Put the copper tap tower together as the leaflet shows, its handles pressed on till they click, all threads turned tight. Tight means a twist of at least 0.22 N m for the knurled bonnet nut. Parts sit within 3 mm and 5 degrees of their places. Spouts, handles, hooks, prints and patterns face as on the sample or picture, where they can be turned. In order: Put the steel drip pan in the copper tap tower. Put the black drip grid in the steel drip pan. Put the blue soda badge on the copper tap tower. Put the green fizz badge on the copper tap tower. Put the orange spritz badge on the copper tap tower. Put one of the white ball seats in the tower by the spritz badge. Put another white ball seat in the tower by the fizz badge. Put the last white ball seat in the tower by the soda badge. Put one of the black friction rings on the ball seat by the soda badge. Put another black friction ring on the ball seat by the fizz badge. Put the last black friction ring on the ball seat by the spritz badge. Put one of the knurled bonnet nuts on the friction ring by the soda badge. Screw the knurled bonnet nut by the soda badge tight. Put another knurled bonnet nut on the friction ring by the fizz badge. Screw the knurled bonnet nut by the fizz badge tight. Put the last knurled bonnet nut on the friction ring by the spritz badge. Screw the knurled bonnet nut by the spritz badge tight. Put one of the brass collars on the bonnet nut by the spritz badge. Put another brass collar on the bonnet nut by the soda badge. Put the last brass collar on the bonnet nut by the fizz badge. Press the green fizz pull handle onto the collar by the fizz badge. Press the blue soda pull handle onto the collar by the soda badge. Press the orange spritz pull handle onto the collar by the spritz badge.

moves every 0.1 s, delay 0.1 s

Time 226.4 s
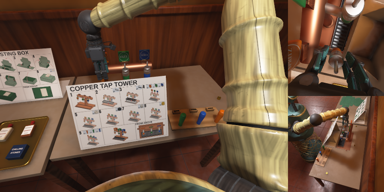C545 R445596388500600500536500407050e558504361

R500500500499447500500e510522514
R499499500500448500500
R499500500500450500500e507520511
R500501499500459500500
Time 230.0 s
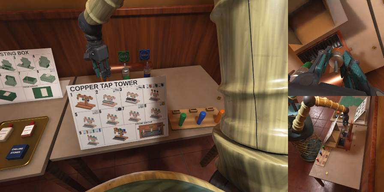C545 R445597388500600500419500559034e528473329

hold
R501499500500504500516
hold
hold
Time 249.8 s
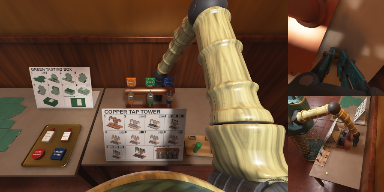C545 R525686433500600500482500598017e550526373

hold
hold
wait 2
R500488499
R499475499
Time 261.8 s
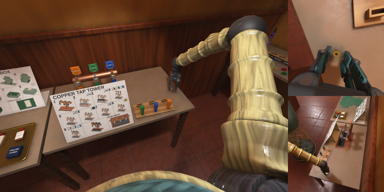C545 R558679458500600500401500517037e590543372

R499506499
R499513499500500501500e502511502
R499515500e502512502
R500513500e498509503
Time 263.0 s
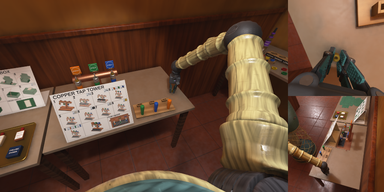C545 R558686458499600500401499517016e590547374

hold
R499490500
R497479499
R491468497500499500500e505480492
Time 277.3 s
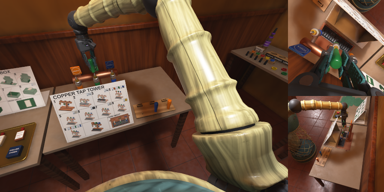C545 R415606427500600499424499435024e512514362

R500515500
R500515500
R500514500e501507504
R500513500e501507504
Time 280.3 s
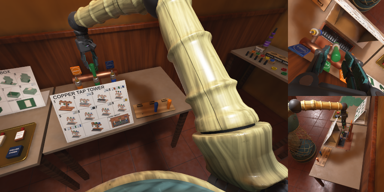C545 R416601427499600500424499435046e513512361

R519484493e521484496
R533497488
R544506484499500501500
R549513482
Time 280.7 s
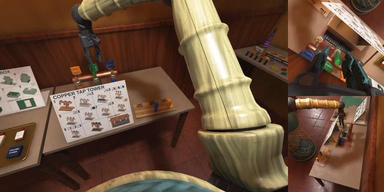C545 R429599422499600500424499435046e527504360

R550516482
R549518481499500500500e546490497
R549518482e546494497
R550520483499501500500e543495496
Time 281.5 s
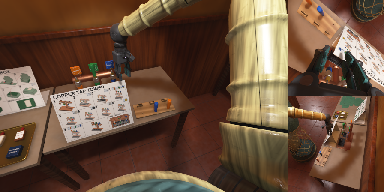C545 R472616408498600499423498436046e565498356

R547528489
R546530491500501499500e530506498
R545531492500502498500e527507498
R544532493e524509499
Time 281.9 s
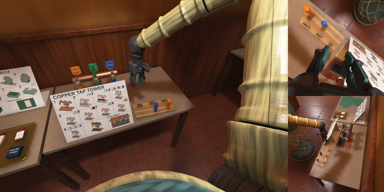C545 R492629404498600499422498438046e578501355

R543534494500502499500e523510500
R542535495e520511501
R540536496501501499500e517512502
R534537497501501499500e512513504
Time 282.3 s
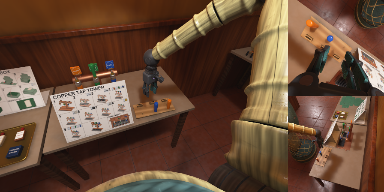C545 R511645402499600500420499440046e588506355

R527535497500501499500e506513507
R516528498500501499500e501510507
R506519499e496507507
R500509499e495503504
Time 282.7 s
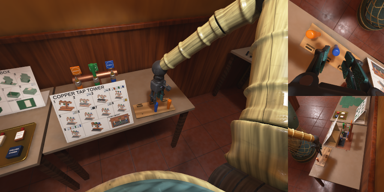C545 R519657402500600500420499441046e589511358

Re497500501
hold
hold
R500506500
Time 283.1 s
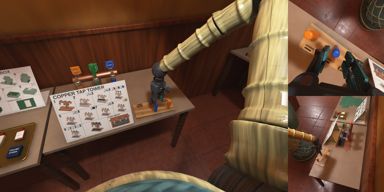C545 R519658402500600500420500441046e588511358

R500512500
R499516500
R499517500e493509508
R500518500e494510508
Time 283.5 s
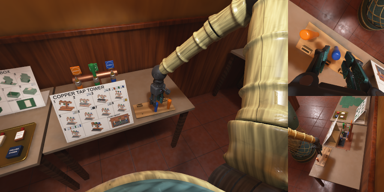C545 R519664402500600500420500441046e585514361

R500518499e493510508
R500515499e494508507
R500511500e495506505
R500505500e497503502
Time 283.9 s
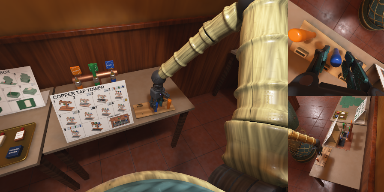C545 R519671402500600500420500441046e583517364

Re499501501
hold
R500500500500500500460
R500500500500500500460
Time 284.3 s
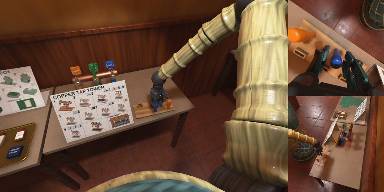C545 R519672402500600500420500441043e582518365

R499499500500500500460
R499499499500500500475
hold
R500500500
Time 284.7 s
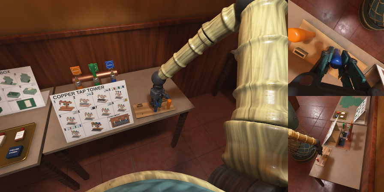C545 R519672402500600500420500441025e582518364

hold
hold
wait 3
R500492500
R499483501
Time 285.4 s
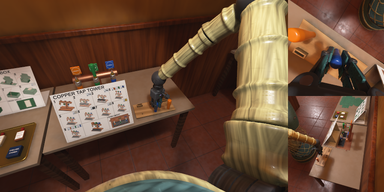C545 R519671402500600500420500441025e583517364

R497474502e511489490
R491467504e510488489
R481463509500501500500e500487492
R470462515e489487496
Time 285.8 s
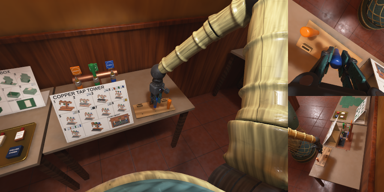C545 R515657404499600500419499441025e585512360

R464464518500501499500e482490499
R462466518500502500500
R462467519500502500500
R462467519
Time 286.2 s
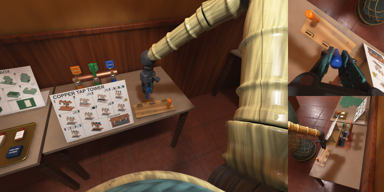C545 R499642412500600500418500443025e576507360

R461468519500501500500e476495503
R460468519500502500500e476497504
R461468519e474497503
R460469519501502500500e472497503
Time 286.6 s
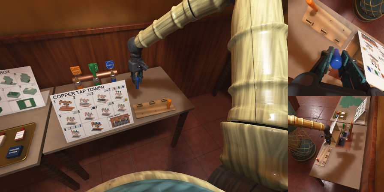C545 R482628420500600499417500445025e565506361

R460469519e471498502
R460469518
R459470517500502501500
R459470518
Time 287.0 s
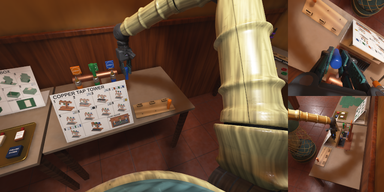C545 R464614428500600499415500447025e551505362

R459471518501502500500
R460473517e466505503
R465479514501501500500
R472487511500501501500
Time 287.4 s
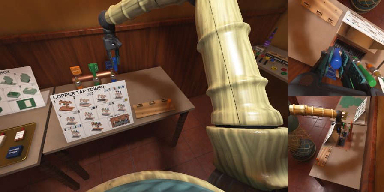C545 R447603435500600500414500449025e537507363

R483498507
R492504504
R497505501
hold
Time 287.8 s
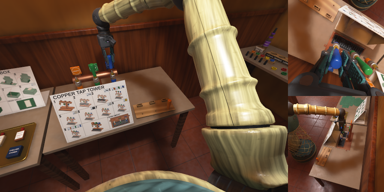C545 R442604437500600499414499449025e531510364

hold
hold
hold
R500505499
R500510499
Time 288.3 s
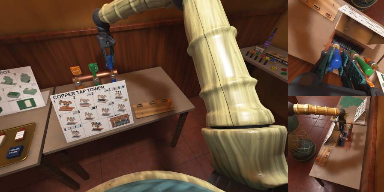C545 R442605437499600499414499449025e531510364

R500514500
R500515500
R500516500
R500515499
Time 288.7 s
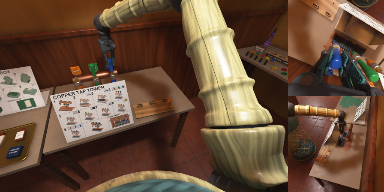C545 R442611437499600499414499449025e531512365

R500513499
R500514499e501508504
R500518500
R500522500
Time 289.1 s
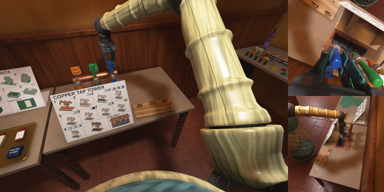C544 R442613438499600501414499449025e531514367

R500523500
hold
hold
hold
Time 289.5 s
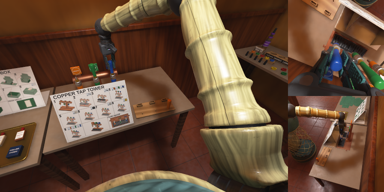C544 R442614438499600500414499449024e530514367

R500511500
R500505500
R500501500
R500498500
R500497500
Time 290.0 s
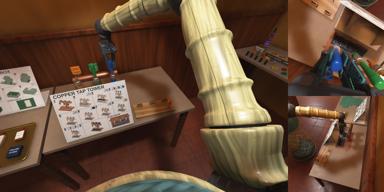C545 R442614437499600500414499449024e531513366

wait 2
R500498500
R500499500500500499522
hold
R500500499
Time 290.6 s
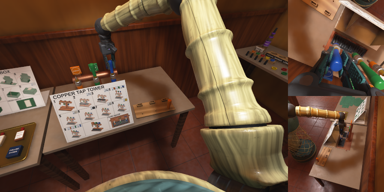C545 R442614437500600500414500449036e530513366

hold
hold
hold
R500489500
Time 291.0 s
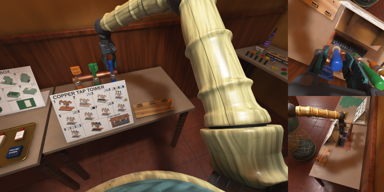C545 R442614437500600500414500449046e530513366

R500476500
R500466499e505488494
R502463498e507488494
R509471498
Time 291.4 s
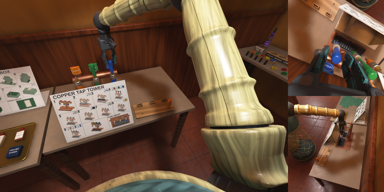C545 R442603437500600500414500449046e532509363

R517484495
R530497490
R542508486500501501500
R548515485e545491495
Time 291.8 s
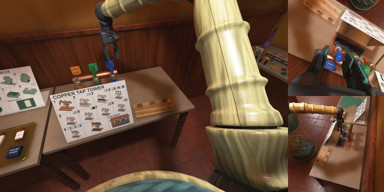C545 R453598434500600500414500449046e545502360

R548520485e544495496
R546524486499501500500e540498495
R545524486e537499495
R546525486500501499500e536501495
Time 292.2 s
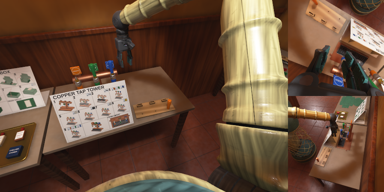C545 R473607428499600500413499451046e563501358

R546525486500501499500e535502495
R545527486e534504495
R545527487500501500500e533504494
R545528487500502499500e532505494
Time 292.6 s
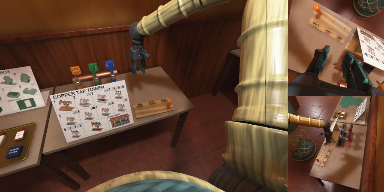C545 R494619423499600500413499452046e578502356

R545527486
R544527486499501500500
R544528487499501500500
R544528487e530510493
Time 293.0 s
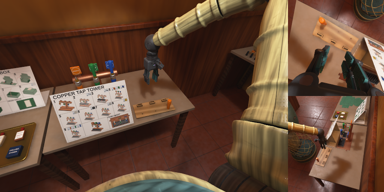C545 R513631417499600500411499454046e592505353

R544528487500501499500e530511493
R544530487e528511493
R541530487500501499500e525511494
R535531489
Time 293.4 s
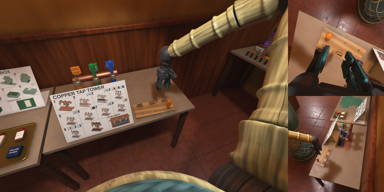C545 R533644412499600500411500455046e605510350

R528531492
R516526495
R505518498
R500508499
